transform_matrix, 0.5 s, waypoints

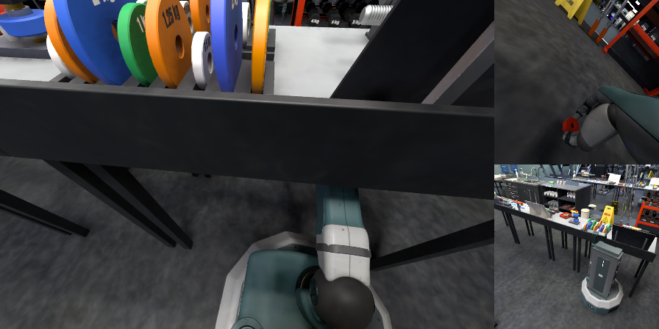R 652 53 57, 0 0 -100, 100 7 0, 13, tips 16 28 124, 16 66 125, 7 44 63. Base. Head 11 53. Camera 13 187 953, 60 12 -79, 19 -98 0
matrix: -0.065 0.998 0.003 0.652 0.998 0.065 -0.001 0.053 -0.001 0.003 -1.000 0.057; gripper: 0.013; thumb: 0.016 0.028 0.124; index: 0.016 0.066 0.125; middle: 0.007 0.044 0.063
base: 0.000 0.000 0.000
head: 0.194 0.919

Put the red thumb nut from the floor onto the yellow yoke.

matrix: -0.025 1.000 0.003 0.566 1.000 0.025 -0.001 0.025 -0.001 0.003 -1.000 0.068; gripper: 0.000; thumb: 0.016 0.041 0.121; index: 0.017 0.053 0.121; middle: 0.007 0.045 0.063
